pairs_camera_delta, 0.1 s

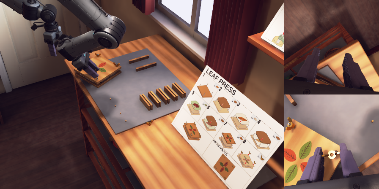R -223 -107 1558, 57 55 60, 1 73 -68, 32. L -439 -223 1664, -1 76 65, 28 -62 73, 46. Base. Camera 1024, 1 -76 -65

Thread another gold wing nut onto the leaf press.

R: position x=+5 y=+6 z=+4 rotation rx=+0.0 ry=-0.1 rz=+0.0 grip=-32 | base forward=+0 left=+0 turn_left=+0.0
